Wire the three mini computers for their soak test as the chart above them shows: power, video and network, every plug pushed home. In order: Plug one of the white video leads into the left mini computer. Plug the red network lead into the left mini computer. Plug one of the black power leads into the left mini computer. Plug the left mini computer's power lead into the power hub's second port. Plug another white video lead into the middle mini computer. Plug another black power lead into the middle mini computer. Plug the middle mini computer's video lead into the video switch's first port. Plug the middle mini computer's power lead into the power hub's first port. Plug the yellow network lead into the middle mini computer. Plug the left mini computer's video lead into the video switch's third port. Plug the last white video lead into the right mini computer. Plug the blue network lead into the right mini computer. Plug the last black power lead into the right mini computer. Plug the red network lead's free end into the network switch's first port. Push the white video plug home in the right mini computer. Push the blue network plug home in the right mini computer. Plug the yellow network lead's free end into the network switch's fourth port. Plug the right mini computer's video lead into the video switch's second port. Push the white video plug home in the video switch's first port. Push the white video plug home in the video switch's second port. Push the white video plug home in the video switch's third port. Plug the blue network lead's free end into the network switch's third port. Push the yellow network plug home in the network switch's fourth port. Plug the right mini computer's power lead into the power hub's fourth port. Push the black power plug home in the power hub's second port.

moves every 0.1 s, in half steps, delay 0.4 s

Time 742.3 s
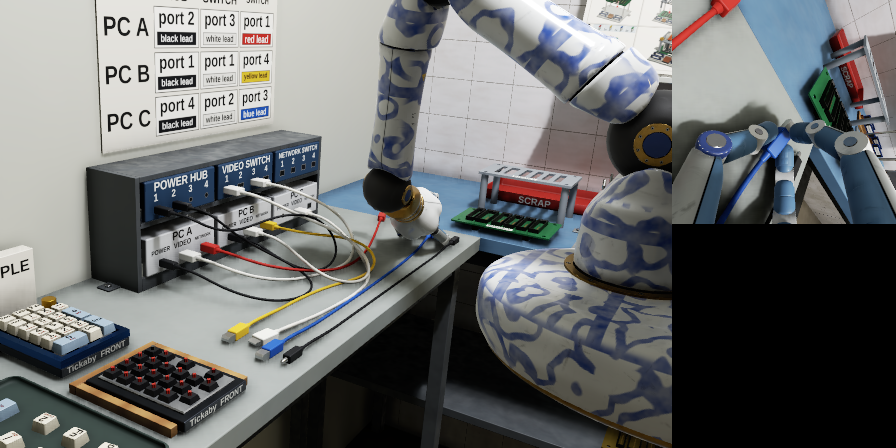C516 R545586544542547578587456479014t500485647i512508645m487508646e529478475

R501496498t500509495i492495495m510492494
R501494498t500509496
R500492500t500510495i496498498m511490493
R500492500t500511494i495497498m513488491
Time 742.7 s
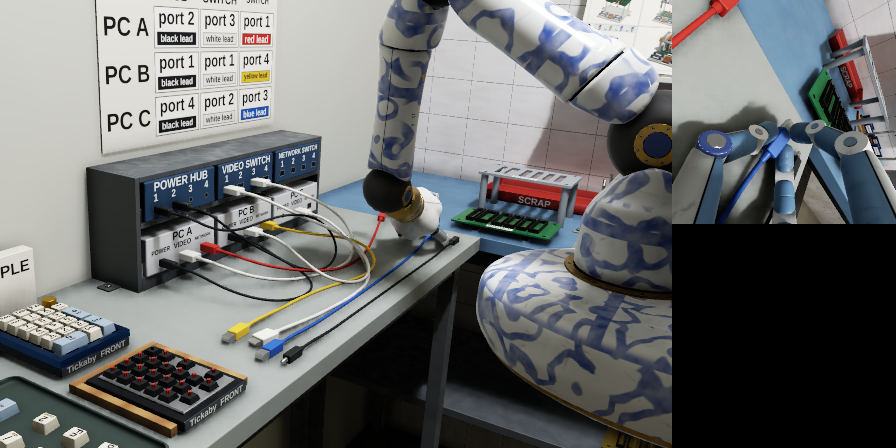C516 R545586544542547578587456479012t500486646i511506645m488508646e529478475

R500490500t500513493i494496497m516486489
R500490500
Rt500513493i495497497m515486490
R500498500
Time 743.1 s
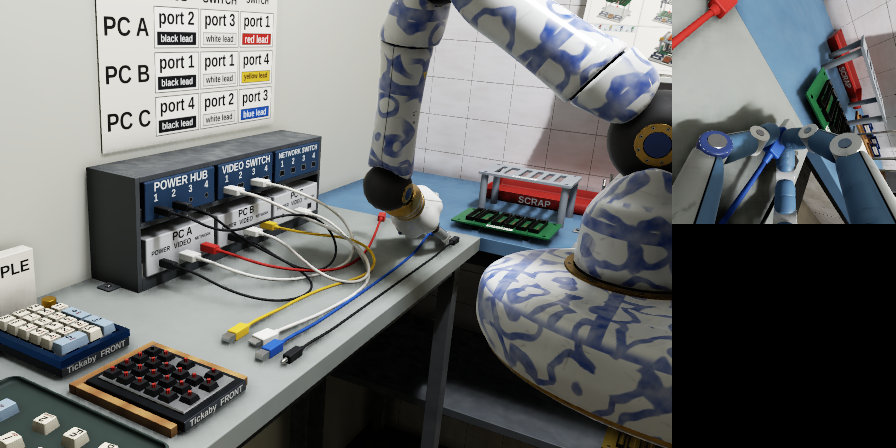C516 R545585544542547578587456479006t500487646i505503641m489508646e529477474

hold
Rm515484489
R500494500500498500500
R500466500500486500500
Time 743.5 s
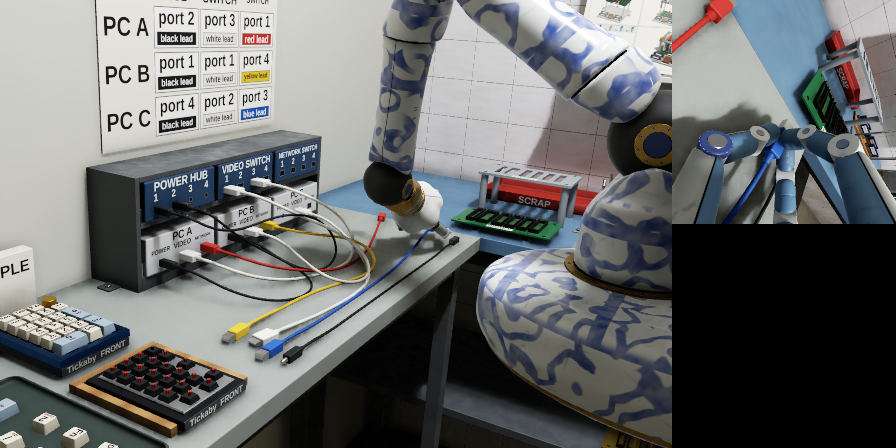C516 R545583544542547578587456479005t500487646i504503641m489508646e530476474

R497434500500472500500
R488414499500460500500
R477410500500452500500t500515492i494497496m515482487
R468420503502448501500t500517491i492495495m517481485
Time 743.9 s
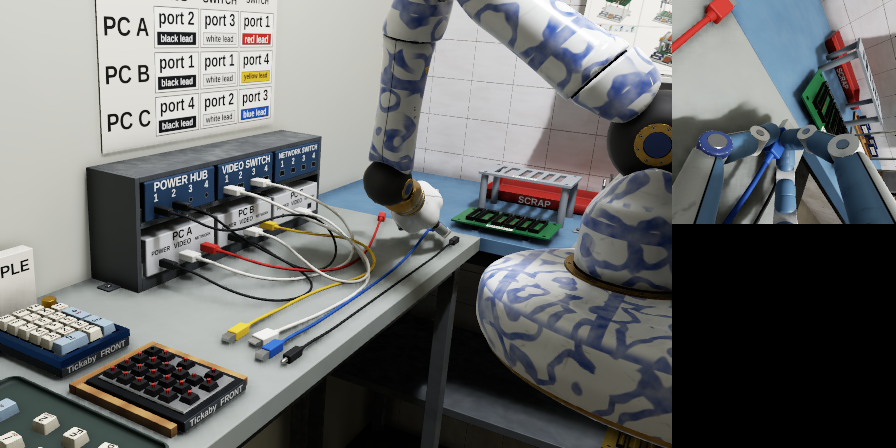C516 R545582544541547578587456480005t500487646i504503641m489508646e531473473

R458436506502448501500t500519489i490494493m520480483
R446454509500446500500i489494493m521479482
R439468511500446500500t500520488i490494493
R436486512502446501500
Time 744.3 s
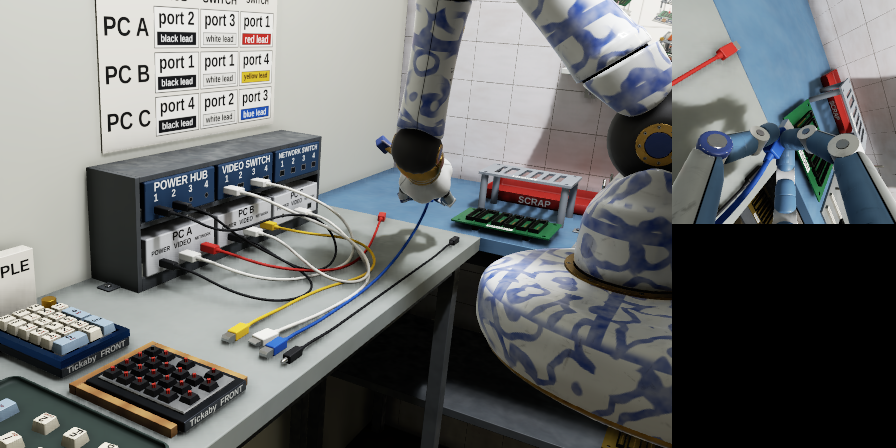C516 R541565544516547587589456508005t500487646i504503641m489508646e546457466

R433502512500446503500
R430518513499446502500
R429530514499444502500t499520488i491495494
R428546519499444502500
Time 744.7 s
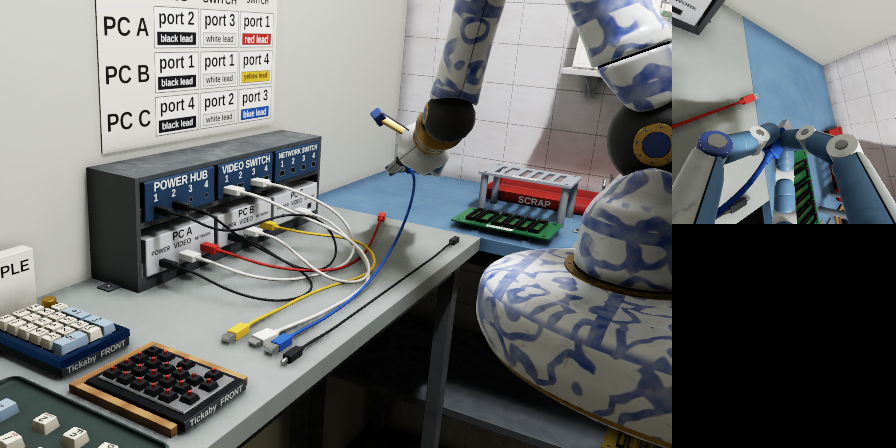C516 R529556546483546587580456540005t500487646i503502641m489507646e556451466

R430558523499444502500
R435570523499446502500t499520488i492495494m521478481
R441578525499448502500
R450576523499460502500
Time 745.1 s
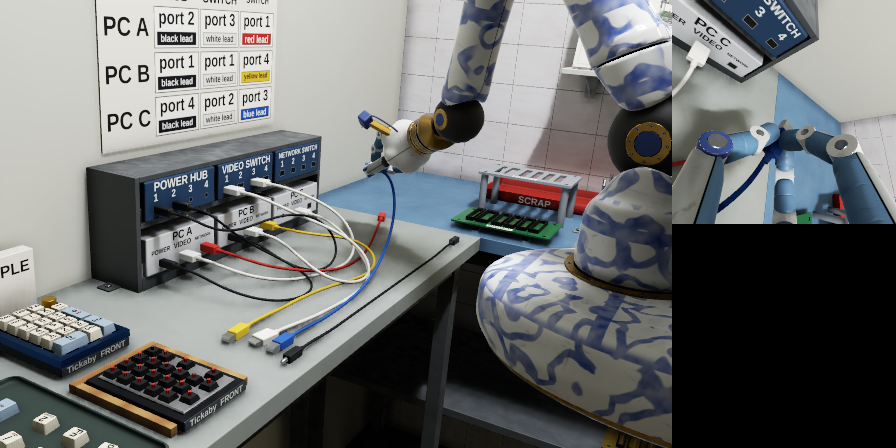C516 R516559548455546577563456564005t500487646i503502641m489507646e556454473

R466564519499476502500t499520488i493496495m520478481
R481538508
R495516504499496502500
Rt499517491i496498498m517480485
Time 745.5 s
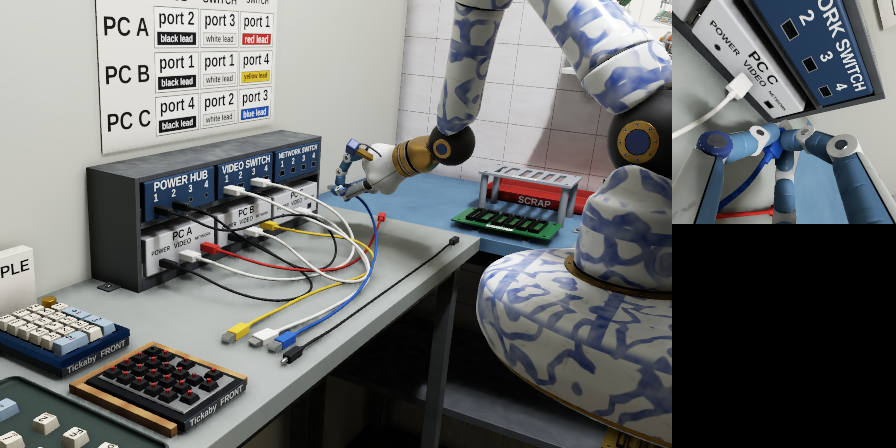C516 R500574553428546552532456584005t500487646i503502641m489507646e553471494

Rt499514493i501500501m513482489
R499500502t499515492m514482488
R495500506503498502500t499516491m515482487
R491500508506496502500t499517491
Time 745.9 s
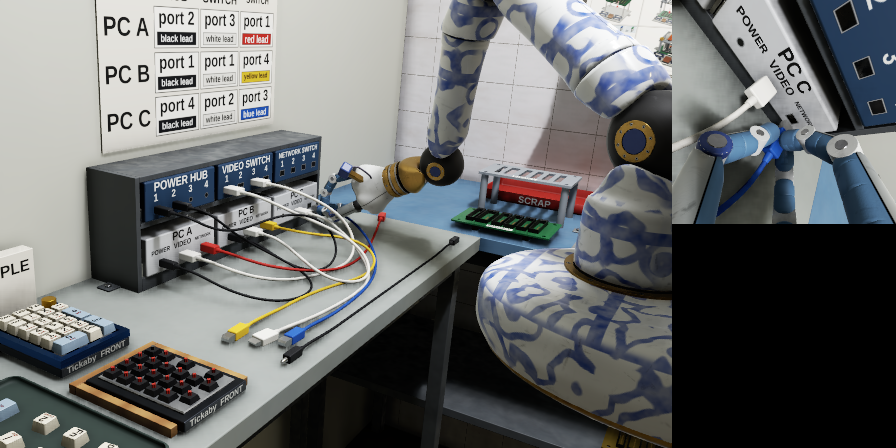C516 R496581554424546546526457586005t500487646i503502641m489507646e552476498

R492500507
hold
hold
hold
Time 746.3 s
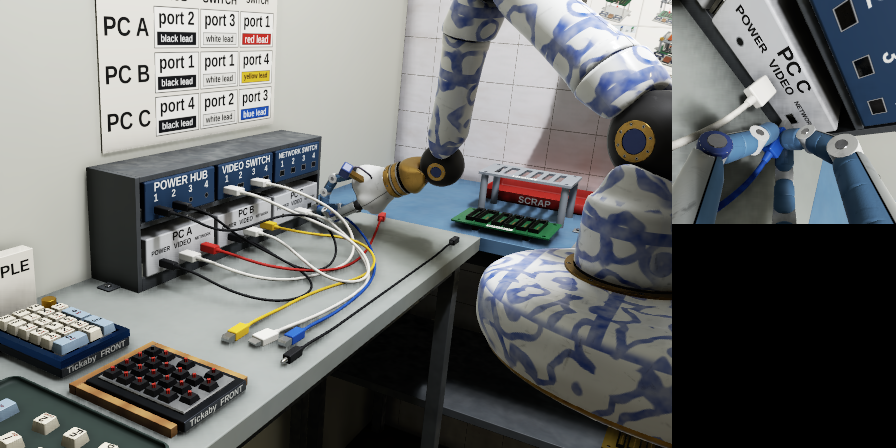C516 R496581555423545546526456586005t500486646i504502642m488507646e552476499

R500498500497498498500
R499498502495498494500
R498498503496498495500
R495500504t499517491
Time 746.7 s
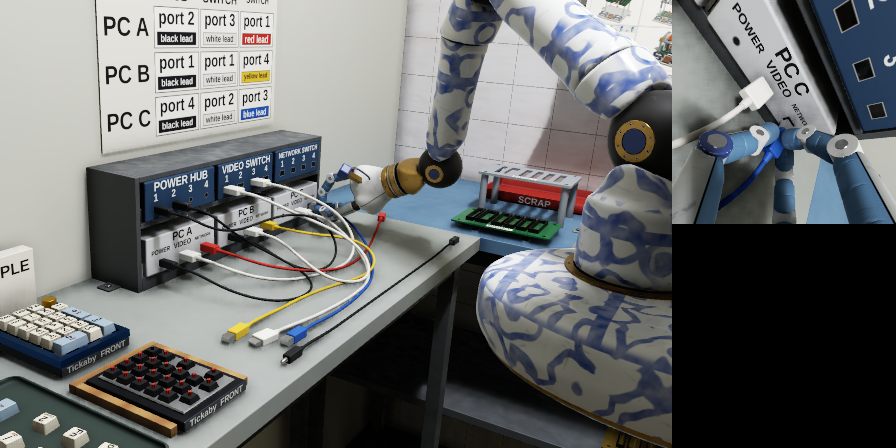C516 R495581555423544546525455586005t500486646i504502642m488507646e551477499

R493500502t499517491
R493500502t499517491i501500500
R491498506t499517491
R487498508t499518490i499500500m516481486
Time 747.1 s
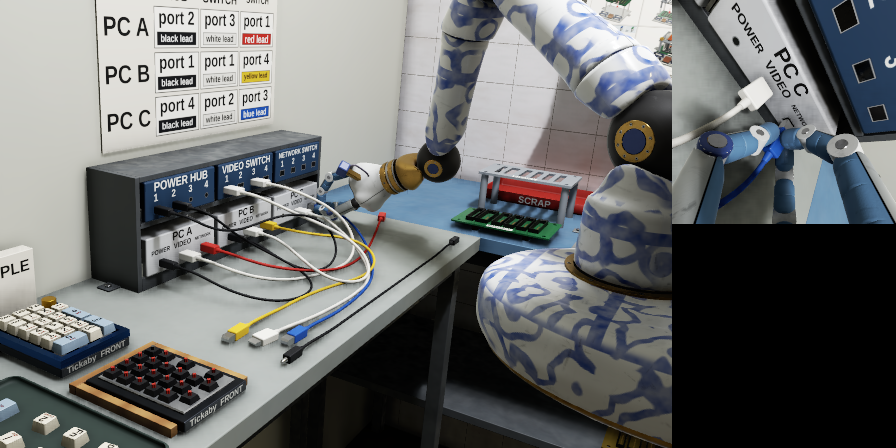C516 R494580556423547544523456587006t500486646i504502642m488507646e552476499

R488498506t499519489i497498498m519480484
Rt499520488i487493490m522480482
Rt499520488i491495493m521479482
R495500504t499520488m520480483
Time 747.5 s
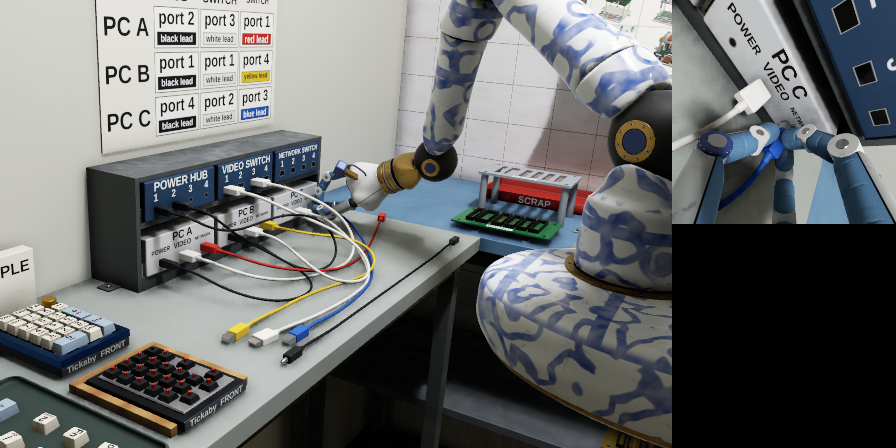C516 R493580557423547544523456587006t500486646i505502642m488507646e552476499

Rt499520489
Rt499520489
R494502505t499520488i492496495
R491500506t499520488
R491498506t499520488
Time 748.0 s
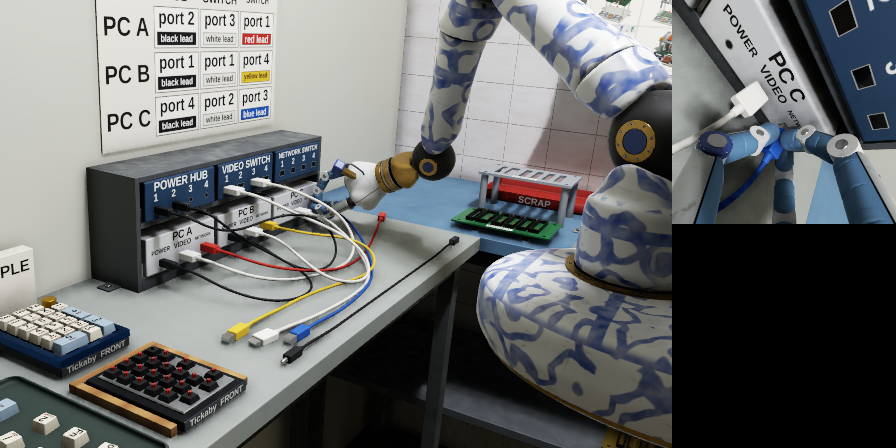C516 R493580557424547544523456587005t500487646i503502641m488507646e552476499

R491500506t499520488i493496495
Rt499520488
Rt499520488m520479483
Rt499520488
Rt499520488
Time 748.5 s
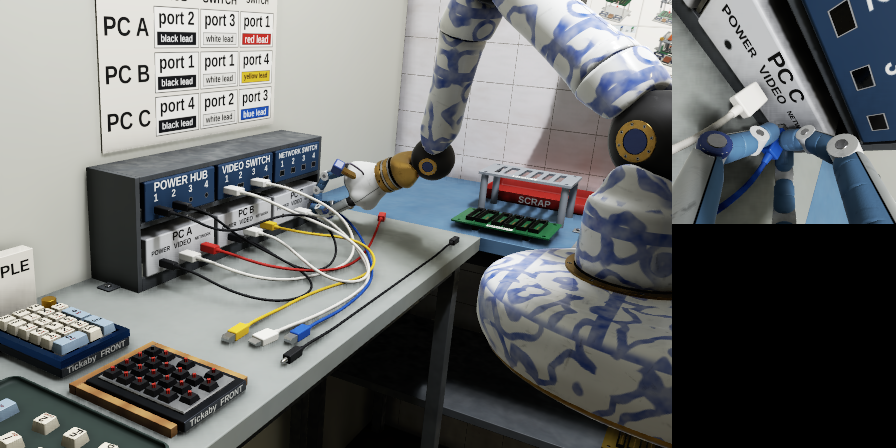C516 R492580557424547544523456587005t500487646i503502641m488507646e552476499

Rt499520489
Rt499520489m520480483
R491502506t499520489
R490502507t499520489
R490500507t499520488
R487498508t499520488
Rt499520488i494496496
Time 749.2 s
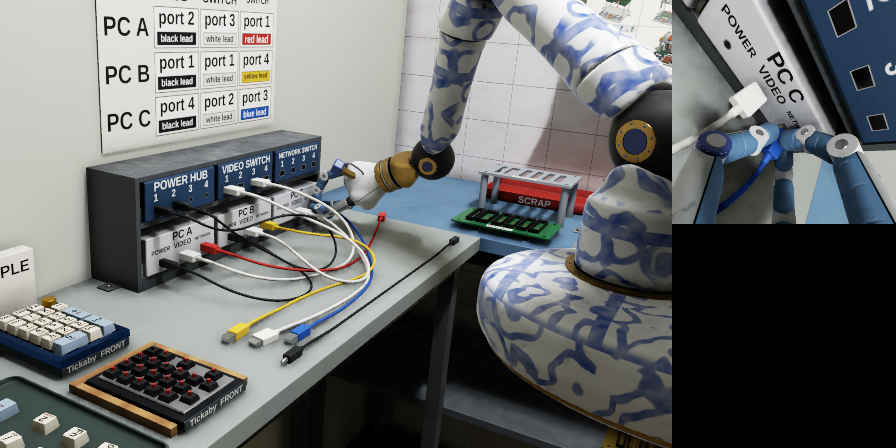C516 R492580557424547544523456587005t500486646i503502641m488507646e551476499

R487500508t499520488
Rt498520488
Rt498521488
Rt498521488
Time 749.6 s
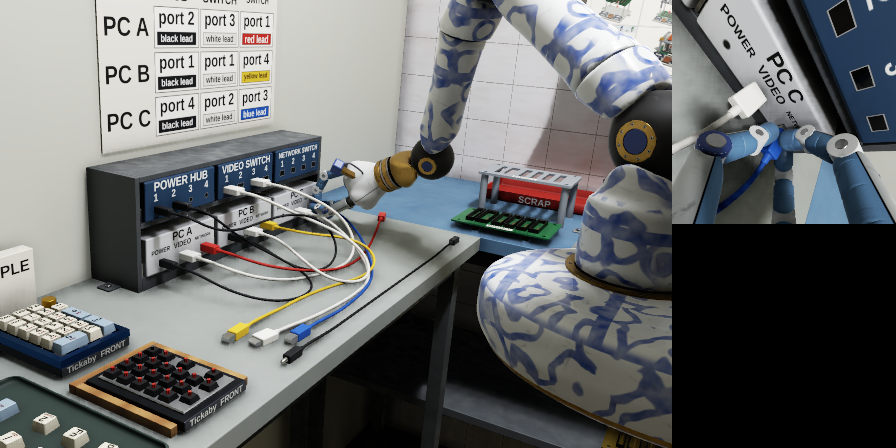C516 R492580557424548544523456587005t500486646i503501640m488506646e551476499

Rt498521488
Rt499516492i495497497m515484488
R496500502t500505498i498499499m505494497
R500500500t500499500i501500500m499500500
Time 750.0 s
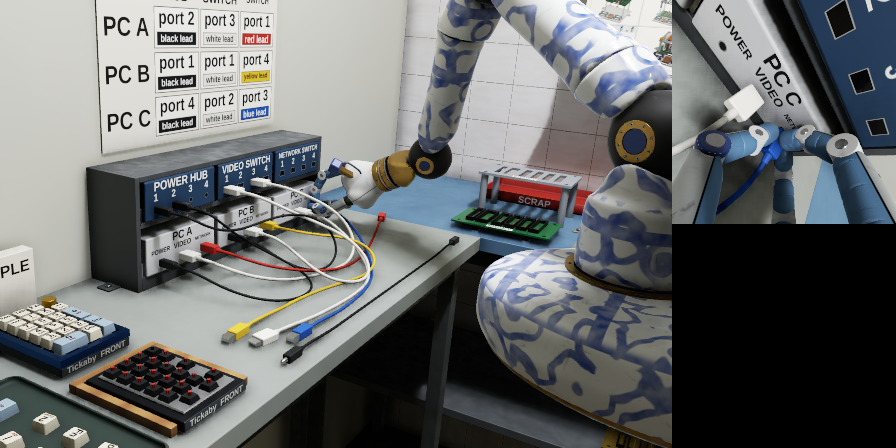C516 R491580558424547544523456587005t500486646i503501640m488506646e551476499

R503500500t500499500i501501500m499500500
R504500498t500498499i502501500m499500499
R508502496t500498499i503502500m498501499
R509500494t500498499i503502500m497501499
R513496492t500498500m497501500
R513494492i503501501
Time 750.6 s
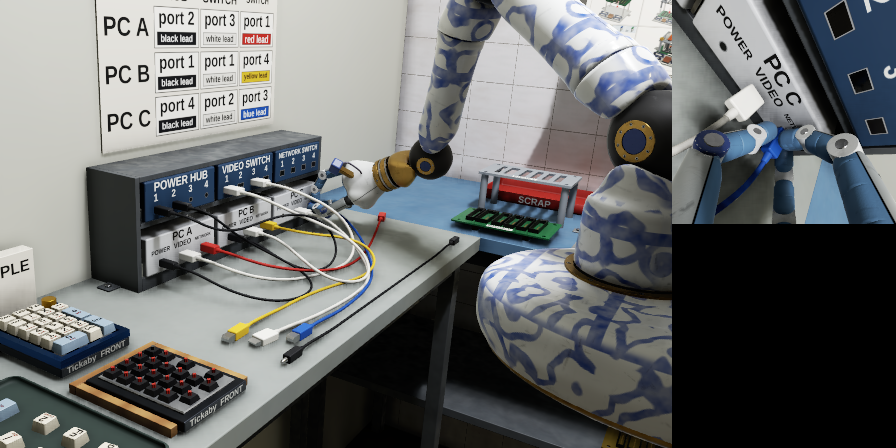C516 R492580557423547544523456587008t500484646i504502640m487508646e551476499

R509496494t500499501i506504504m498501501
Ri508505505
Rt500499501i508505505m499501501
Ri506504503
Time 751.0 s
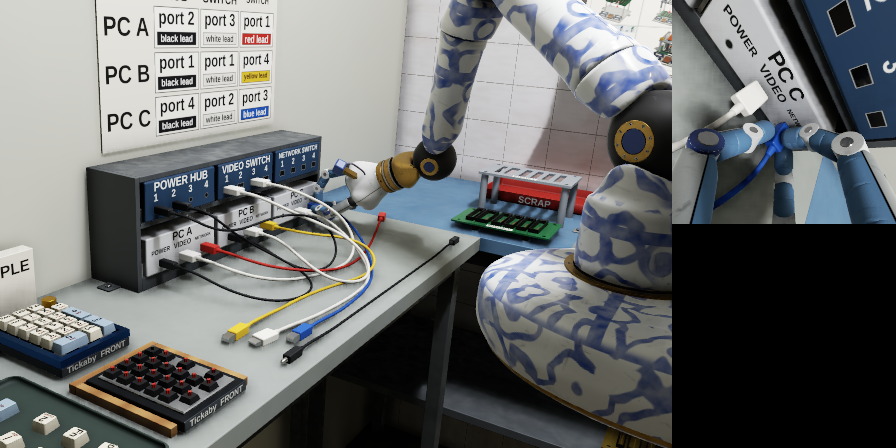C516 R493580556423547544523456587013t500481645i507503640m485509645e552476499

R503494500t500498500i505503501m498502500
R516468492498504499500m498501500
R535438484495510494500i502502500
R550422477489526484500
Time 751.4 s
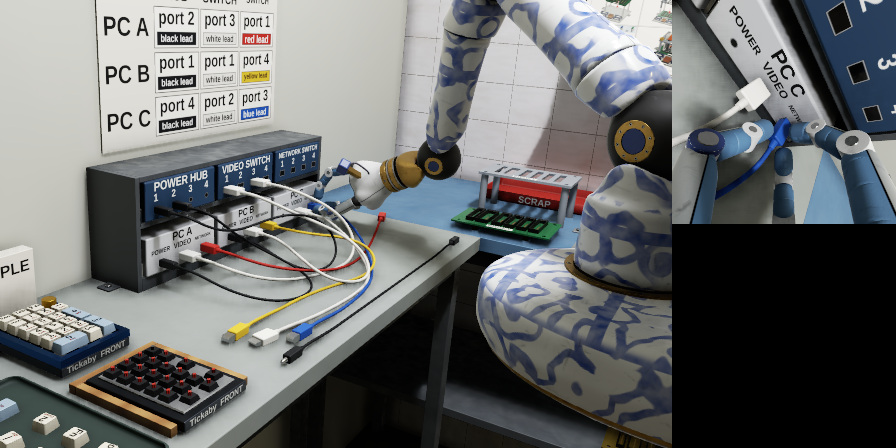C516 R495580556423547544523456587022t500480646i515508645m483510646e553475498

R558420476484540478500
R566430475479548474500
R574440475476552475500
R578452479472552477500
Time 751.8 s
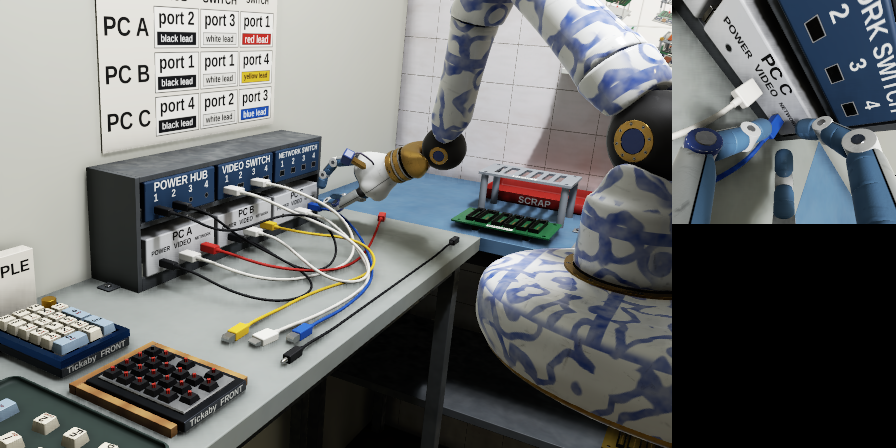C516 R500571554427550547526457587027t500478646i518511646m481511646e558463490

R578464479470552480500
R580476480468552483500
R579488482466552485500
R579500485467550487500e489498474
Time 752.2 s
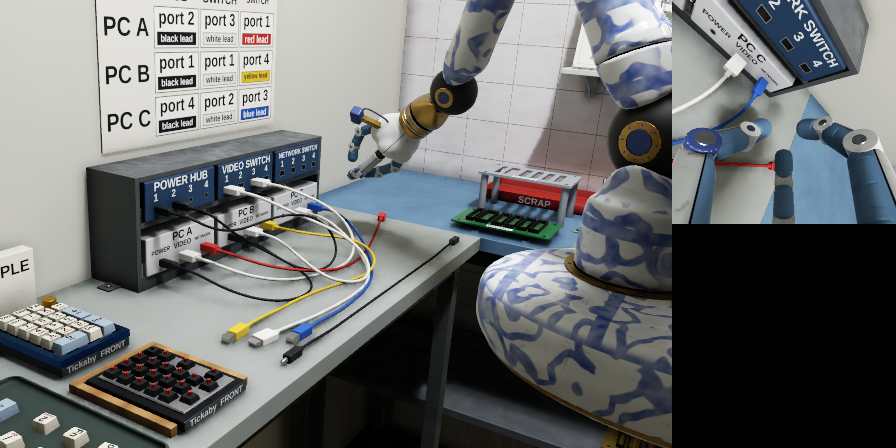C516 R515558549455568558548464580028t500478646i518511646m481511646e566448469

R575512487467552490500e490504497
R573526490466552492500e484510518
R567536491465552496500e477516533
R559548492464550501500
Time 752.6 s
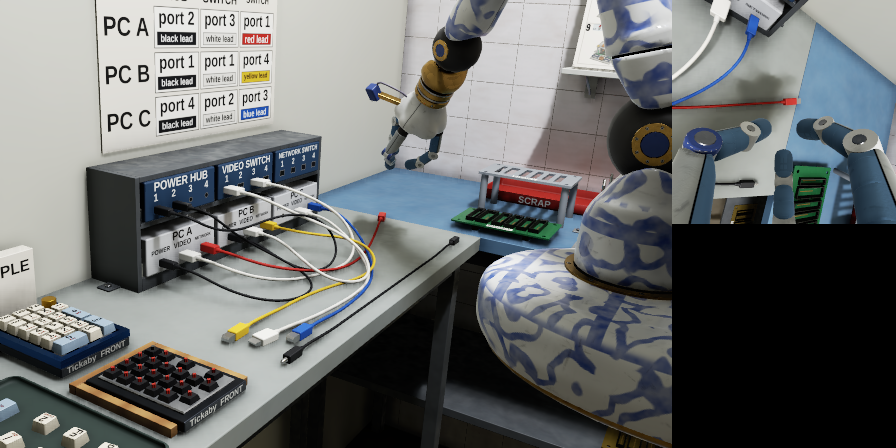C516 R532554545483584551571474566028t500478646i518511646m481511646e566445459

R550558493465550503500
R539570495466550505500
R529576494468546509500
R516570495476538509500
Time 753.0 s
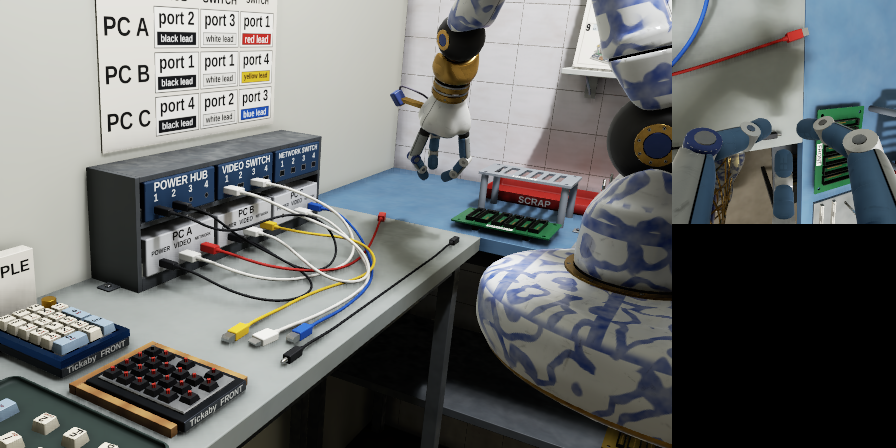C516 R547560542501595532590485541028t500478646i518511646m481511646e563448464

R508556496483530510500
R502530497491516506500
R503510500
hold
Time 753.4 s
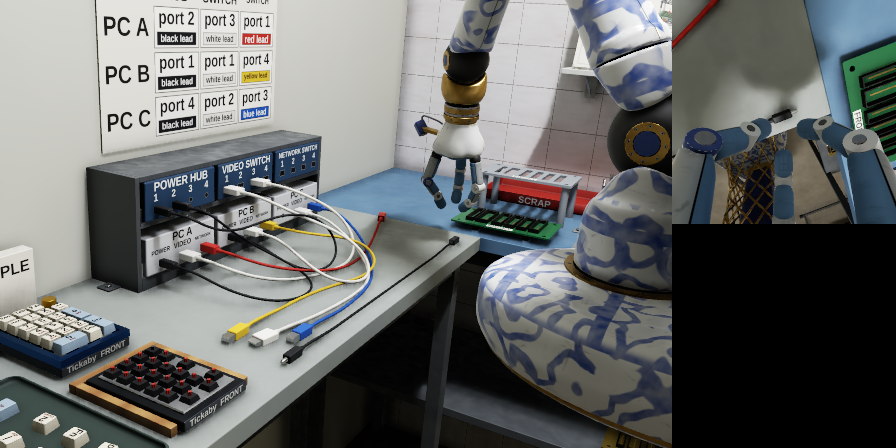C516 R554573540504599510599494514028t500478646i518511646m481511646e559454476

R500500500500500500500
R500500500503500500500
R500504497512500494500
R496506495522500487500
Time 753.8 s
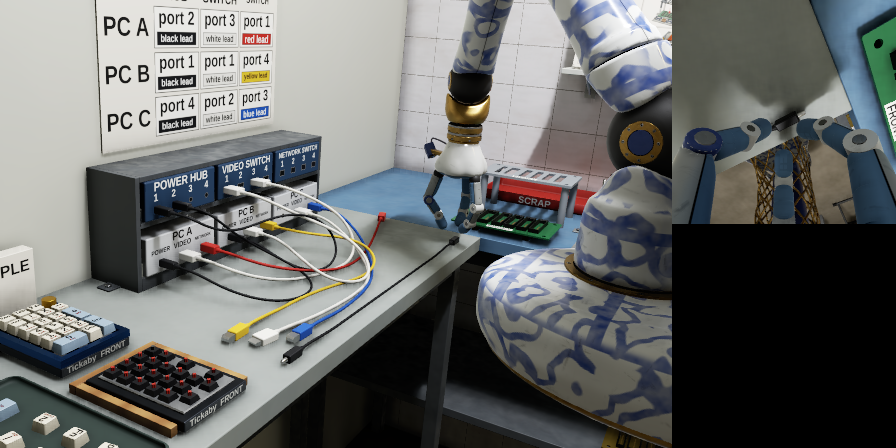C516 R555581539501600502600499501028t500478646i518511646m481511646e557459483

R495508494528500483500
R495510494530500483500
R498510493530500483500
R496510495528500483500
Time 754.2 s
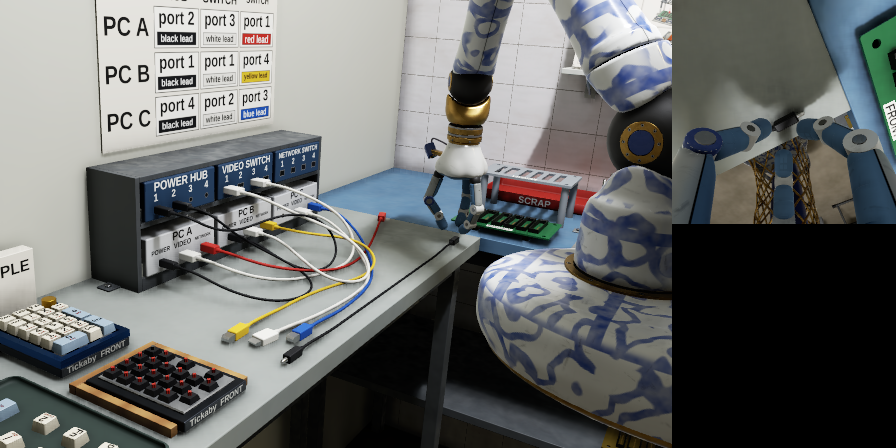C516 R555582539504600507600496501028t500478646i518511646m481511646e555458480

R497512498518500489500
R500514500
R503516500
R500514500
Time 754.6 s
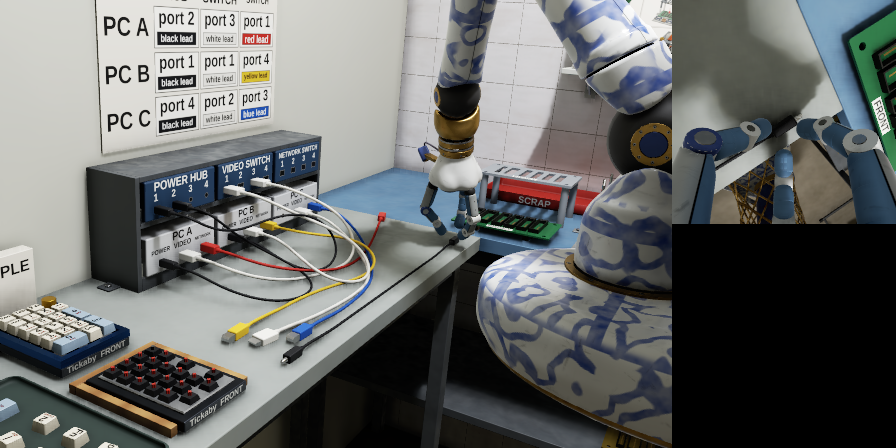C516 R555584538515595527599485498028t500478646i518511646m481511646e543461470

hold
R500502500
hold
Rt500498501
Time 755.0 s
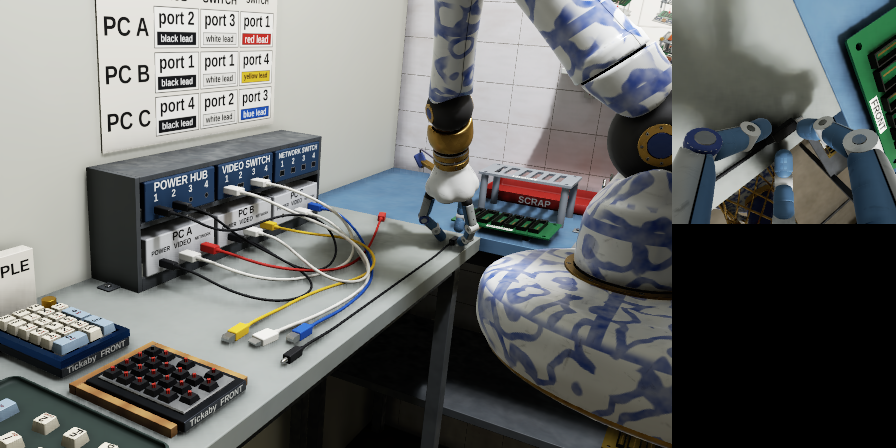C516 R555587538518593532598481497028t500478646i518511646m481511646e540463470

R502500501497500500500
R503490502483500510500
R505480506466500519500
R507480510456500525500
R506486509459500524500
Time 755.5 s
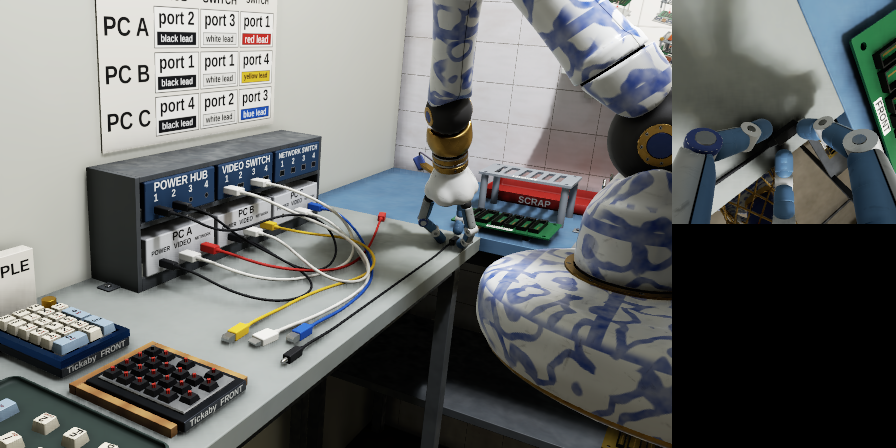C516 R554587538518593532598482497027t500479646i518511646m481511646e540463470

R502494504472500517500t500501500
R500496503488500509500
hold
hold
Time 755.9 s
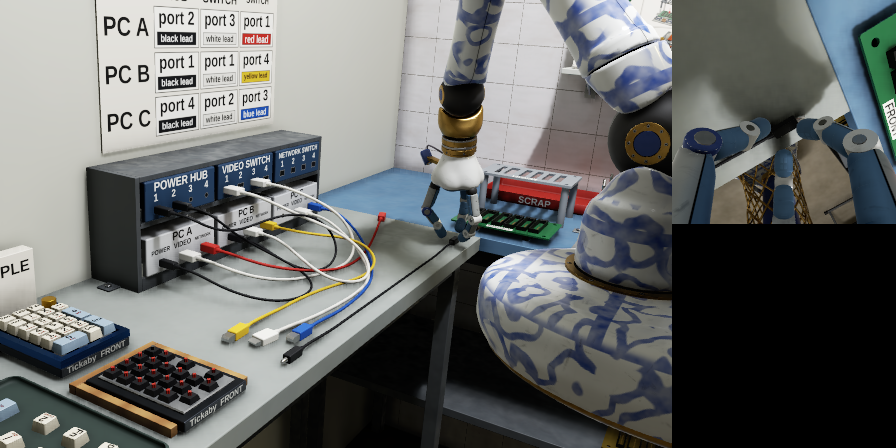C516 R555584539505600507600495500028t500477647i518511646m481511646e555459482

R503506502
R503512502
R502516504
R502514501500498500500
